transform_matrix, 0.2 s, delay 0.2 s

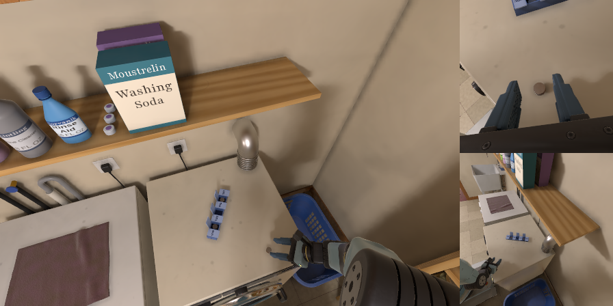R 552 -161 62, 49 60 -63, 78 -63 0, 44. Camera 371 63 949, 60 -18 -78, -32 -95 -2
matrix: 0.399 0.778 0.486 0.552 0.490 -0.629 0.604 -0.161 0.775 -0.003 -0.632 0.062; gripper: 0.044

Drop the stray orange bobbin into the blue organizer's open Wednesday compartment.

matrix: 0.398 0.778 0.486 0.557 0.491 -0.629 0.603 -0.155 0.775 -0.002 -0.632 0.049; gripper: 0.041
